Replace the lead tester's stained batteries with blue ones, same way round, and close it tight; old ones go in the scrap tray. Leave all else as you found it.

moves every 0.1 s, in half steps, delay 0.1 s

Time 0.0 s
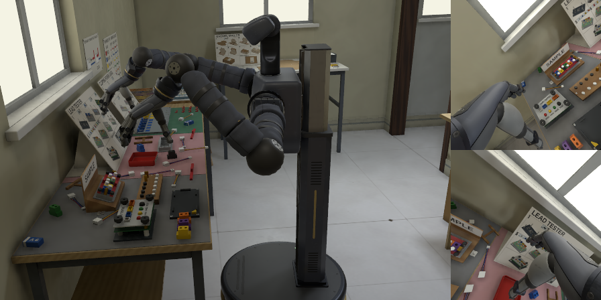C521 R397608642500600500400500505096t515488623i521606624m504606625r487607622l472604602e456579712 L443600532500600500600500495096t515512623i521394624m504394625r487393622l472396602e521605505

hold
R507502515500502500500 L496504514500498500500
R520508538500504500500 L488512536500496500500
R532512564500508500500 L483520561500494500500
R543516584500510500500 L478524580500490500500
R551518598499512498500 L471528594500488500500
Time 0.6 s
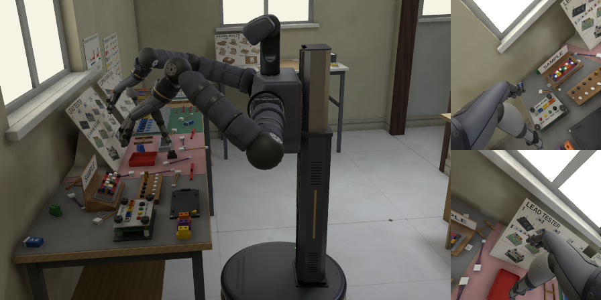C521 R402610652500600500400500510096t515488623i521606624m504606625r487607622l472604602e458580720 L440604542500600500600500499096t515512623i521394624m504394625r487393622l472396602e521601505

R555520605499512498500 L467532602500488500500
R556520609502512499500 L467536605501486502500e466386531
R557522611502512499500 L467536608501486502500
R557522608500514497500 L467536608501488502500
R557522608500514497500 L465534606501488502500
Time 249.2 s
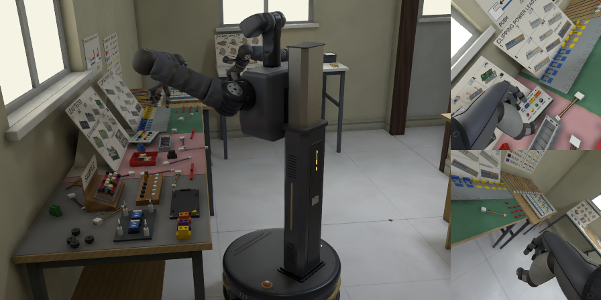C521 R500626798500600500448500585018t514524624i515570626m506543574r490540566l478539560e590593807 L419626726500600500594500465030t515484624i515423625m507457574r490460566l479461559e425564642

B500500556
B500500548
L501500502 B500500539
R501500502 B500500530
R503500503 B500500520
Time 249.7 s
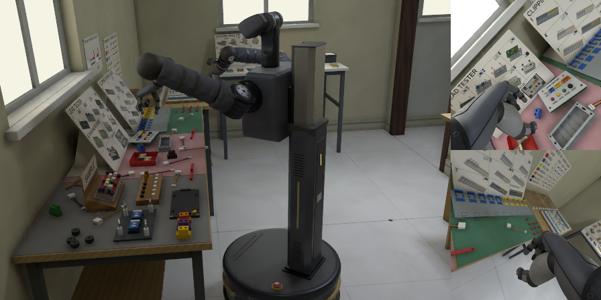C521 R478626786500600500433500574018t514524624i515570626m506543574r490540566l478539560e563593812 L412626701500600500599500483030t515484624i515423625m507457574r490460566l479461559e434564618

L501500502 B500500510
R504500502 L503500503500502500500
hold
hold
hold
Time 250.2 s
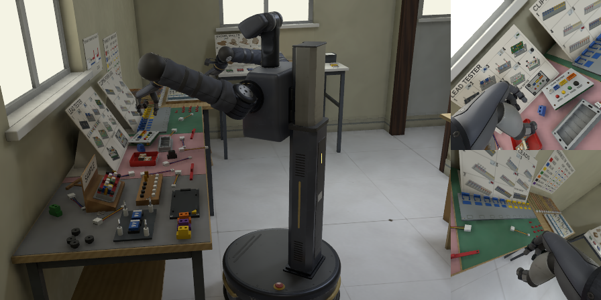C521 R475626785500600500431500572018t514524624i515570626m506543574r490540566l478539560e558593812 L411626698500600500599500485030t515484624i515423625m507457574r490460566l479461559e436564613

R496500498t500499501i500501500
R477500491497494503500t500492501i500507500 L491504502507500499500
R452500480494486505500 L481508502514500499500
R428500469491480508500t501494500 L476514502517498496500
R411500461488476510500 L471516503520498496500
R399500459486472511500 L468516505526500497500
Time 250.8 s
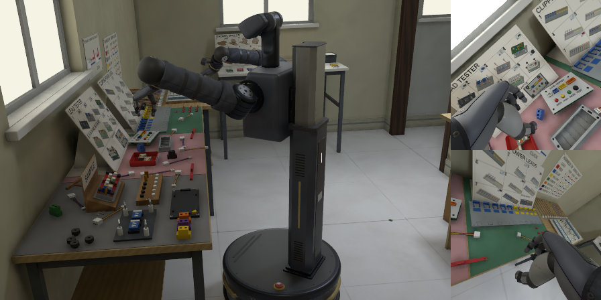C521 R465626780497600495424501566028t515517625i515577626m506543574r490540566l478539560e552594812 L408628699502600509599500485030t515484624i515423625m507457574r490460566l479461559e435567610

R392500457485470513500 L465518508529500497500
R390502453483470511500 L462522508530498496500
R387502453483470511500 L459528507530498496500
R387502453482468510500 L468538505526498497500
R388500455482468510500 L478548505519498498500
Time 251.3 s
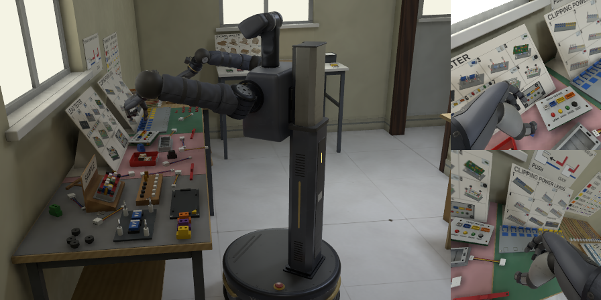C521 R436626768491597479409501542030t515516625i515577626m506543574r490540566l478539560e532598806 L399633702505594534599500486030t515484624i515423625m507457574r490460566l479461559e434578602

R388504455481470508500 L491550505
R391518455482472507500 L498546504e494512508
R406548461485476504500 L501542504
R431578469488482505500 L501538504
R461594480493490504500 L501532502
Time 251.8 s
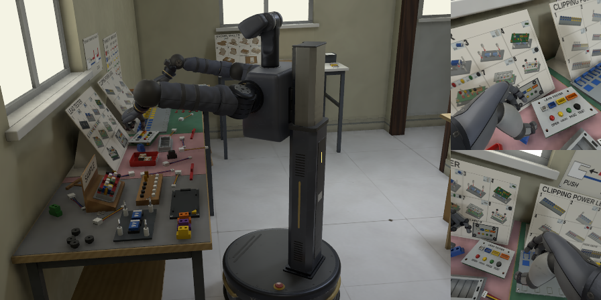C521 R407631755495592461401501515030t515516625i515577626m506543574r490540566l478539560e509604791 L396646703506591542599500487030t515484624i515423625m507457574r490460566l479461559e432584602

R485594491 L501528502
R497578497 L501522502
R500556497 L501518502
R500530497 L500510500
hold
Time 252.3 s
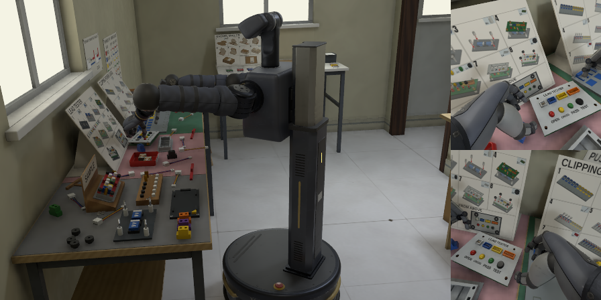C521 R402652752496591458401501511030t515516625i515577626m506543574r490540566l478539560e506616787 L396653704506591542599500487030t515484624i515423625m507457574r490460566l479461559e431587604

hold
hold
R501520502 L500522503
R500542500 L501542504
R500546500 L501544504502500499500
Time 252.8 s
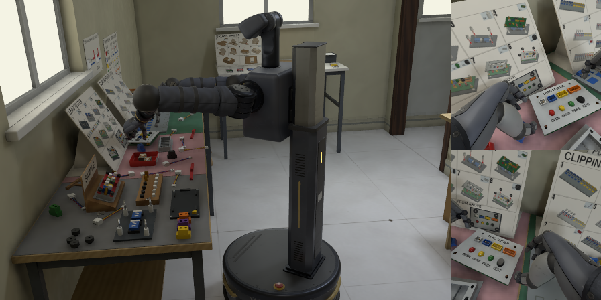C521 R402657752496591458401500511030t515516625i515577626m506543574r490540566l478539560e506617787 L396657704506591542599500487030t515484624i515423625m507457574r490460566l479461559e431589604

R500536500 L500536503
R500530497 L501530502500500500500
R501524494 L503524503
R499514493 L501512507e496500511
R499504493 L500504510
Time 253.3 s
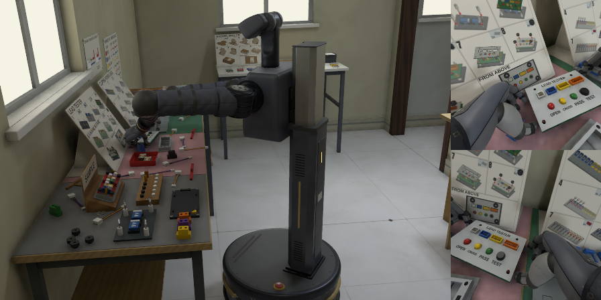C521 R401665751496591458401500511030t515515625i515577626m506543574r490540566l478539560e507622785 L396666705506590542599499487030t515484624i515423625m507457574r490460566l479461559e429593606

R500504490 L502502512
R500504490 L502500509
R500504490 L501502507
Rt501501500
Lt502499501
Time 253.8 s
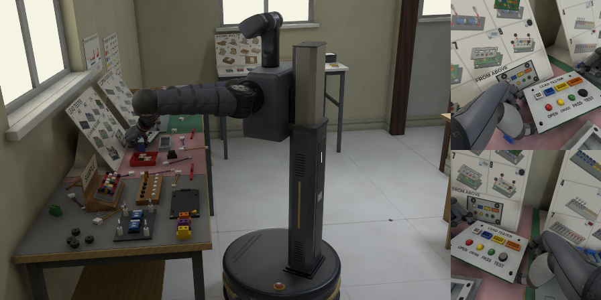C521 R401665750496591458401501511029t514516625i514578625m506543574r490540566l478539560e506622785 L396666707506591542599499487030t514485624i514423625m507457574r490460566l479461559e429593609

hold
R499502493t502501500i501500500 L501500504i501499501
R499496493 L501494504
R499486493t503500500 L501486504t503499500
R499472493 L502470506t503500500
R499458493i502499500 L504456505i502500500
R501444492t504500500 L505446503t504500500
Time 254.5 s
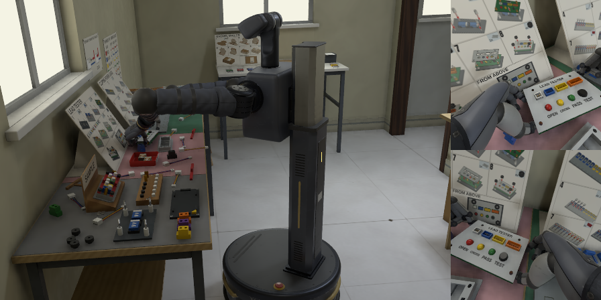C521 R401663750496591459401501511029t514516624i514578625m506543574r490540566l478539560e506621785 L396663707506591542599499487029t513483625i514422626m507457574r490460566l479461559e429592608

R505438491 L507438502
R515436487 L517436499t504501500e511466488
R529438482 L532438495t504501500
R545440476t504500500 L548442489i501501499
R560444472 L561444483t504501500
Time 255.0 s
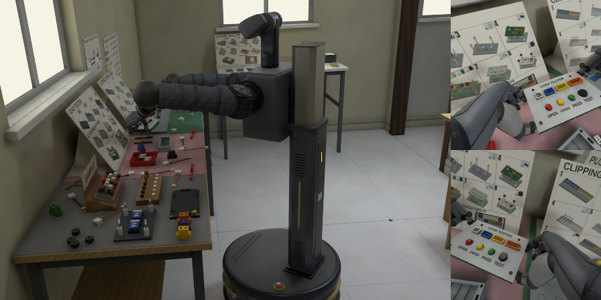C521 R404648749496591459401500512029t514516624i515578625m506543574r490540566l478539560e508614789 L399648705506591542599499488030t514484624i515422626m507457574r490460566l479461559e432584604

R566446470 L567446481
R566448470 L567448481
R557454472 L560454485t504500500
R549460475t505500500 L550462488t505500500
R538468480 L539470491i501500501
